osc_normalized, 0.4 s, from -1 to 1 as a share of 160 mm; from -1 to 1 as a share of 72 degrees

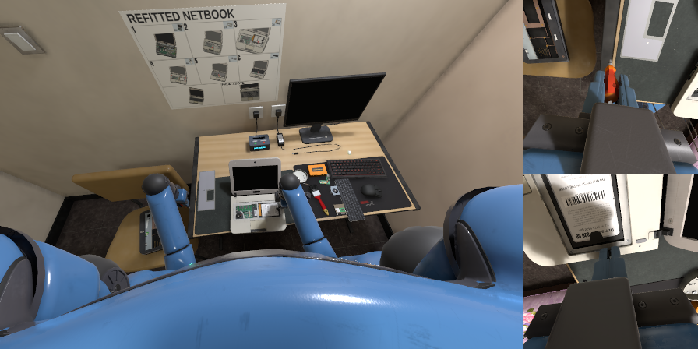R 388 -133 797, 0 0 -100, 100 -1 0, 3. L 397 313 880, 9 0 -100, -2 -100 0, 20. Base. Head -5 60. Camera 97 -5 1614, 49 -4 -87, -8 -100 0

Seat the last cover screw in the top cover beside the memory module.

[-0.004, 0.006, -0.031, 0.000, 0.000, 0.000, 0.88, 0.000, 0.000, 0.000, 0.000, 0.000, 0.000, 1.00, 0.000, 0.000, 0.000, 0.000, 0.000]
